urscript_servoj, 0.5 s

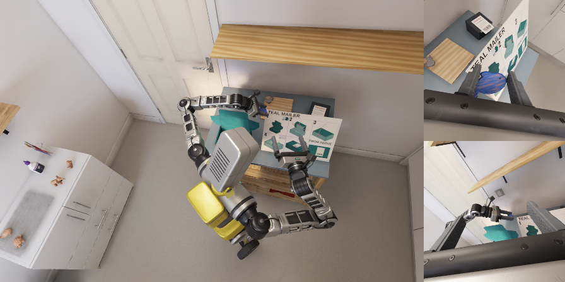R joints 71 28 -10 133 -102 80 45, 352 -61 588, 50 86 -7, 81 -50 -31, 110. L joints 97 71 -83 118 -97 56 21, 499 225 346, 63 -37 -68, -50 -86 0, 47. Torso joints 462. Base. Camera -59 -347 1506, 16 46 -87, 79 -59 -17
servoj([1.2330, 0.4919, -0.1759, 2.3128, -1.7834, 1.3896, 0.7841]) # right
rq_move(0) # right
servoj([1.6881, 1.2412, -1.4476, 2.0608, -1.6918, 0.9829, 0.3665]) # left
rq_move(147) # left
set_torso([0.462])
set_base([0.000, 0.000, 0.0000])

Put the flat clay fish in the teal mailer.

servoj([1.2325, 0.4929, -0.1743, 2.3142, -1.7828, 1.3898, 0.7851]) # right
servoj([1.6896, 1.2392, -1.4474, 2.0618, -1.6933, 0.9857, 0.3695]) # left
rq_move(176) # left
set_base([-0.024, -0.003, 0.3068])
